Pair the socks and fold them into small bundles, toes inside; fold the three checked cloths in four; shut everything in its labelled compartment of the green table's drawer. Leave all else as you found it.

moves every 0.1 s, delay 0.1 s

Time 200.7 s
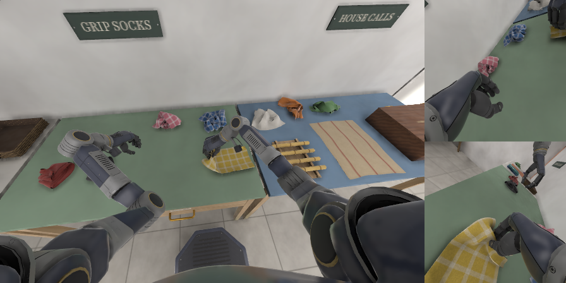C552 R499657349492600498402492483000t515538624i518554625m503552625r487548622l473549610e570615295 L409638347503600508463509407021t515471624i521435625m504435625r487435622l473433609e446623277

R520489502499499504500
R520491502499499504500
R519493503499500504500
R520496502499500504500
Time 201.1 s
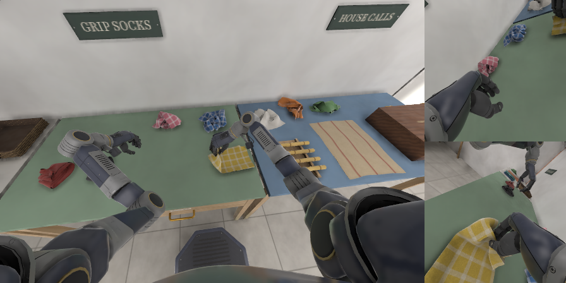C552 R507652351485599497403485482000t515538624i518554625m503552625r487548622l473549610e574615293 L409638347503600508463509407021t515471624i521435625m504435625r487435622l473433609e446623277

R521498502499499504500
R521501502499499504500
R521502503499500504500
R522504503499500505500
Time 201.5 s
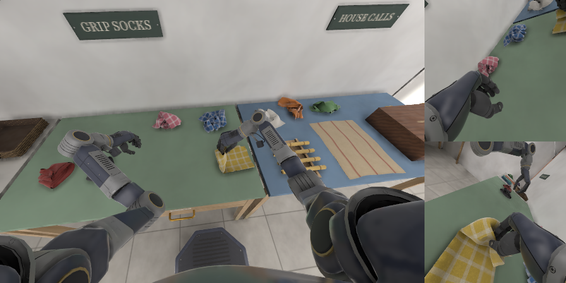C552 R516652352479598496404479482000t515538624i518555625m503553625r487548622l473549610e577615292 L409638347503600508463509407021t515471624i521435625m504435625r487435622l473433609e446623277

R522506503499499505500
R521507503499499505500
R521507503499499505500
R520508502499500505500
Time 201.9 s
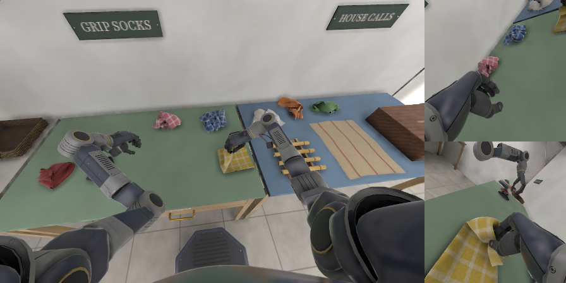C552 R525655354471596494406471481000t515538624i518555625m503553625r487548622l473549610e578615291 L409638347503600508463509407021t515471624i521435625m504435625r487435622l473433609e446623277

R518509502499500504500
R517512502499500504500
R516513502499500504500
R515514502499500504500
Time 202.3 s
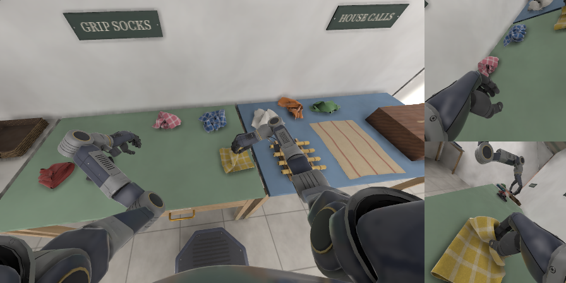C552 R533660355464593493409463482000t515539624i518555625m503553625r487548622l473549610e579613292 L409638347503600508463509407021t515471624i521435625m504435625r487435622l473433609e446623277

R513515501499500504500
R510513501500500503500
R507510501500500502500
R504505500
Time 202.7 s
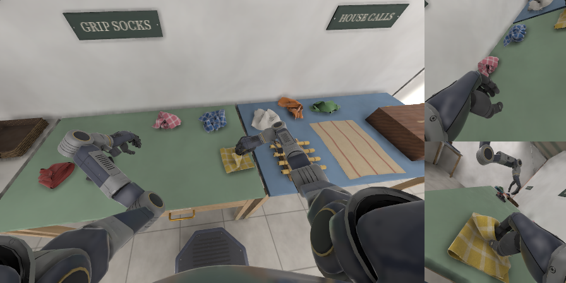C552 R538666356459591492411458482000t515539624i518555626m503553625r487548622l473549610e578611295 L409638347503600508463509407021t515471624i521435625m504435625r487435622l473433609e446623277

hold
hold
hold
hold
hold
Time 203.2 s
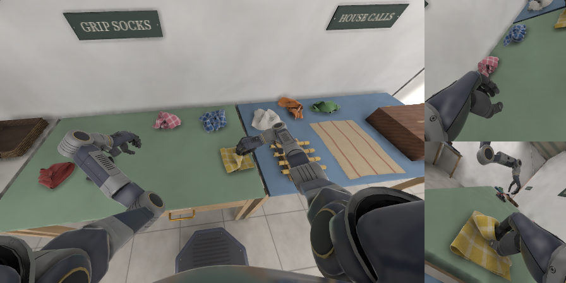C552 R539667356459591491411458482000t515539624i518555626m503553625r487548622l473549610e578610297 L409638347503600508463509407021t515471624i521435625m504435625r487435622l473433609e446623277

R499499498
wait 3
R500498499t503527487i502484493m501492496r500501500l499502500
R501498499t501511495i502496497m501502498r500508500l498510501
R502498499t499492500i502511500m500513500r500518500l498519501
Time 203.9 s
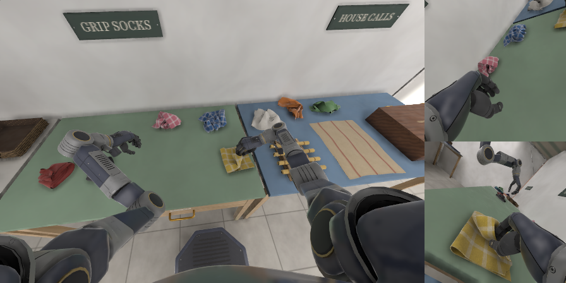C552 R539667356459591491411458482000t516539624i519555626m503553626r487549622l473549609e578610297 L409638347503600508463509407021t515471624i521435625m504435625r487435622l473433609e446623277

R502497499t498485501i500514500m500511499r501519499l500519500
R502497499t498482501i500515500m500515500l501511499
Rt500489501i500507500m500508500l501506499
R501498499t500497500i500502500m500504500r500502500l501504499
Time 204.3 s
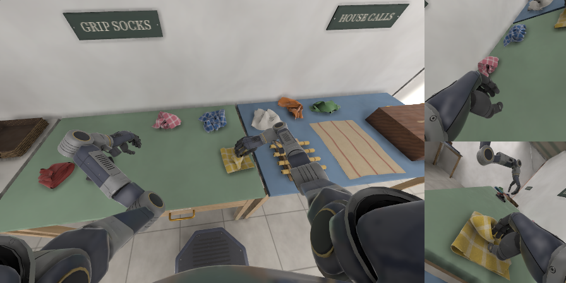C552 R539666356459591491411458482025t515527624i521568625m504566625r488568621l472569610e578610297 L409638347503600508463509407021t515471624i521435625m504435625r487435622l473433609e446623277

R502497499
R502497499i500499500m500499500
R501498499
R501498499
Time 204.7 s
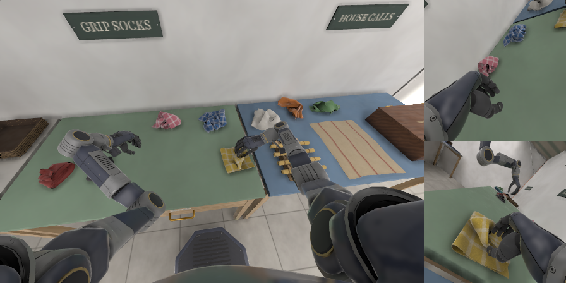C552 R540665356459591491411458482032t515524624i521570625m504570625r488570621l472573609e579610297 L409638347503600508463509407021t515471624i521435625m504435625r487435622l473433609e446623277

R501498499
R501498499
hold
hold
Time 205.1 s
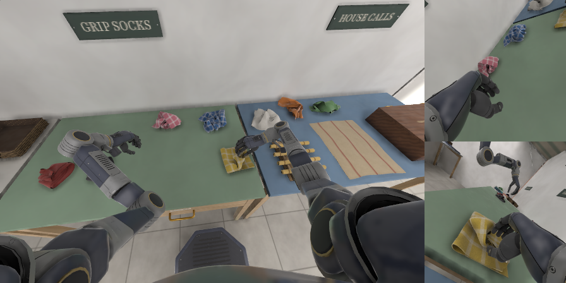C552 R541665356459591491411458482031t515524624i521570625m504570625r488570621l472573609e579609297 L409638347503600508463509407021t515471624i521435625m504435625r487435622l473433609e446623277

hold
R501495499501500499500e505498500
R502491499501501498500
R505487499501501496500
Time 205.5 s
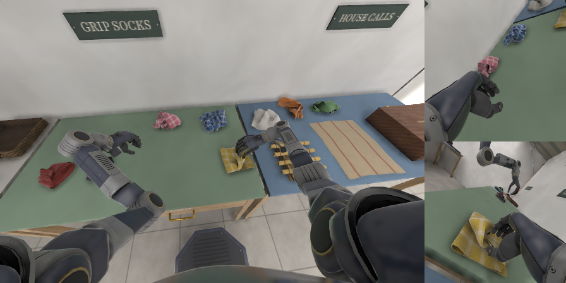C552 R541663357460591492411459482031t515524624i521570625m504570625r488570621l472573609e580609296 L409638347503600508463509407021t515471624i521435625m504435625r487435622l473433609e446623277

R505484499501501495500
R506482499501502495500
R506482499501502495500
R506482500501502494500
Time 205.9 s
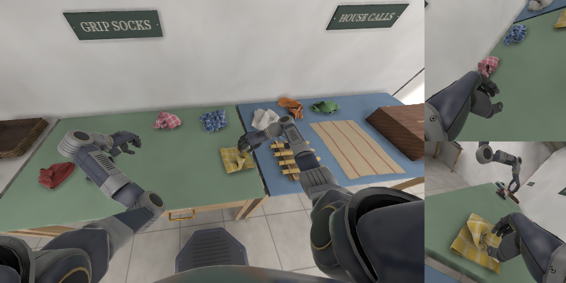C552 R544657357466594494407466484031t515524624i521570625m504570625r488570621l472573609e584610293 L409638347503600508463509407021t515471624i521435625m504435625r487435622l473433609e446623277

R506483500501501494500
R505486500500501496500
R503489499500501497500
R501494499
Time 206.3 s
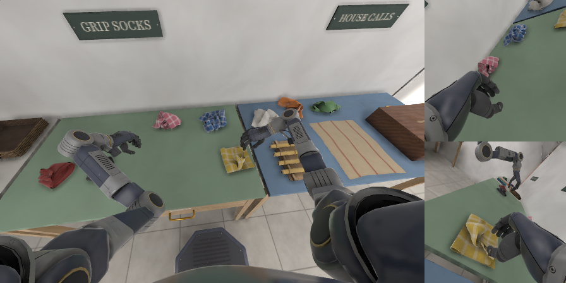C552 R547650357473596496405473486031t515524624i521570625m504570625r488570621l472573609e586609292 L409638347503600508463509407021t515471624i521435625m504435625r487435622l473433609e446623277

hold
hold
R497499497500501498500t500491500i500509500m500509500r500509500l500509500
R494499496500503495500t500483500i500517500m500516500r500513501l500517500
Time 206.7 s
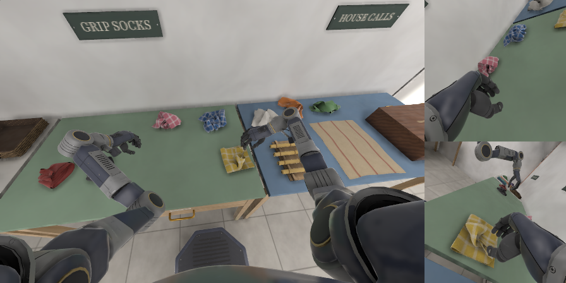C552 R547649357475597496404474486032t515523624i521570625m504570625r488570621l472573609e587609291 L409638347503600508463509407021t515471624i521435625m504435625r487435622l473433609e446623277

R491499494499504493500t500477500i500523500m500518501r500521501l501518499
R489499493499505491500i500516500m500516500r500516500l501511498
R489499492499506490500r500511499l500505498e502503495
R489499492498506490500l499504499
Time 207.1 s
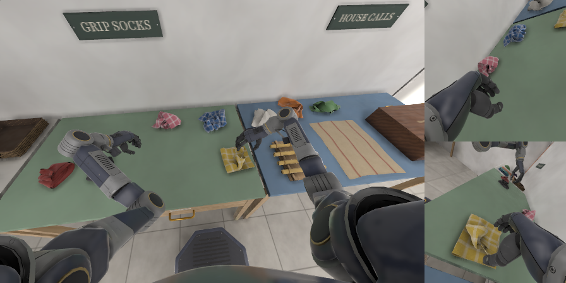C552 R543650355486599496401486493077t515501624i521593626m504591625r488592622l473593608e587611289 L409638347503600508463509407021t515471624i521435625m504435625r487435622l473433609e446623277

R489500493498506490500
R489500494499505490500
R490500494499505490500
R491501494498506490500
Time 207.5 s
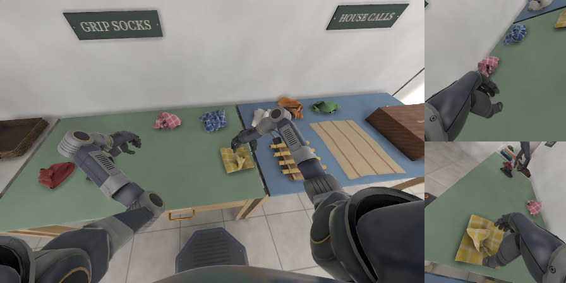C552 R539650353501600494400502502080t515499624i521594626m504594625r488595621l472594607e587612287 L409638347503600508463509407021t515471624i521435625m504435625r487435622l473433609e446623277

R491501494498506489500
R492501495499506489500
R493501496499506490500
R494501496499506490500
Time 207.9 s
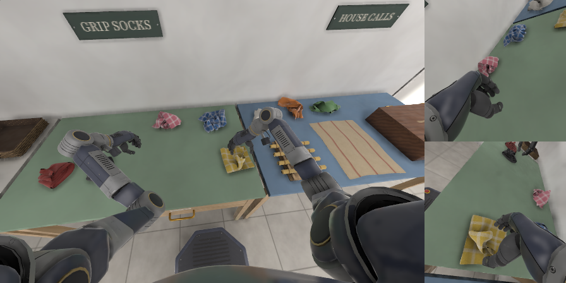C552 R536650350517598490402518511080t515499624i521594626m504594625r488595621l472594607e586612288 L409638347503600508463509407021t515471624i521435625m504435625r487435622l473433609e446623277

R495501497499506490500
R495502497498505490500
R496502498498505489500
R497502498499505490500
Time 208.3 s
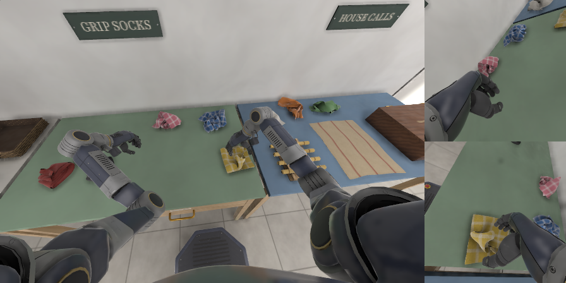C552 R535651349531594486408533518080t515499624i521594626m504594625r488595621l472594607e584611291 L409638347503600508463509407021t515471624i521435625m504435625r487435622l473433609e446623277

R498504499499504493500e498495508
R499506499499502496500e499497505
R500510499e498501500
R500514499e497503497
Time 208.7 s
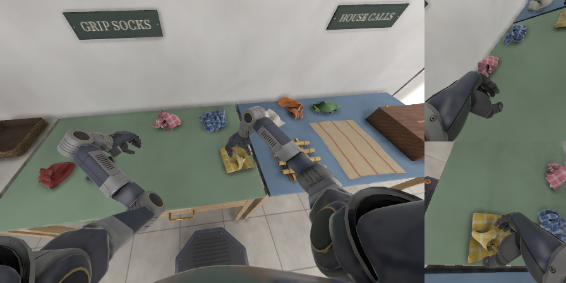C552 R534653349539590482412542522080t515499624i521594626m504594625r488595621l472594607e583609295 L409638347503600508463509407021t515471624i521435625m504435625r487435622l473433609e446623277

R500517499e497504496
R500517499501500500500e497505496
R500514498e498504497
R500510499
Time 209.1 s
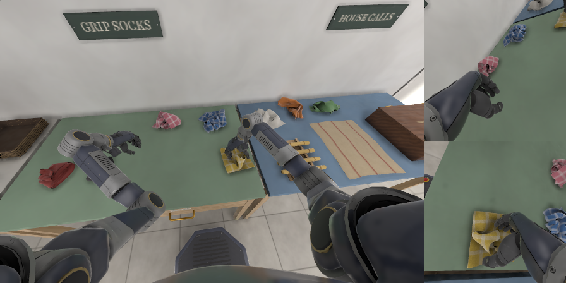C552 R534661349539590483412542523080t515499624i521594626m504594625r488595621l472594607e582611293 L409638347503600508463509407021t515471624i521435625m504435625r487435622l473433609e446623277

R500506499
hold
R500499499
hold
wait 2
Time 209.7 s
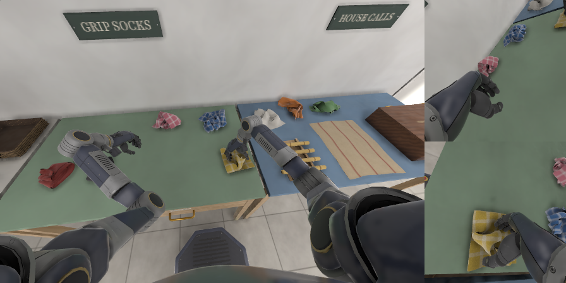C552 R534663349539590483412542523080t515499624i521594626m504594625r488595621l472594607e581612292 L409638347503600508463509407021t515471624i521435625m504435625r487435622l473433609e446623277

R503499499
R506499498
R508499497
R510498496
R511498496
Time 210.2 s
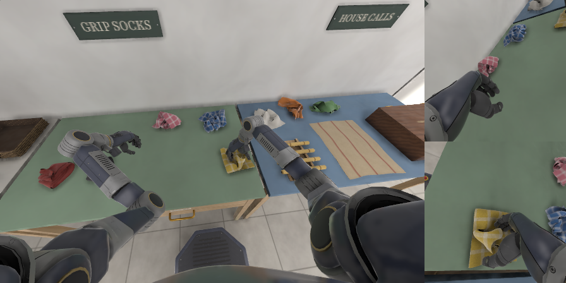C552 R536663349539590483412542523080t515499624i521594626m504594625r488595621l472594607e583612291 L409638347503600508463509407021t515471624i521435625m504435625r487435622l473433609e446623277

R512498496
R512498496
R512498497
R511498497
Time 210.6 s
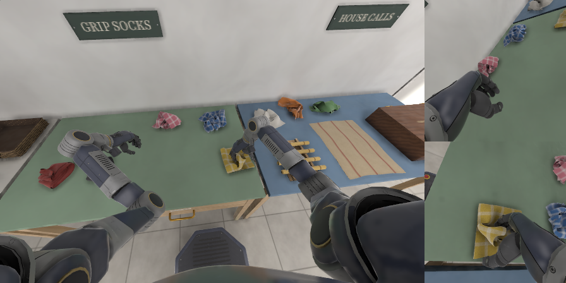C552 R542662347539591483412542523080t515499624i521594626m504594625r488595621l472594607e585613288 L409638347503600508463509407021t515471624i521435625m504435625r487435622l473433609e446623277

R511498496
R512498496
R512499496
R511499496
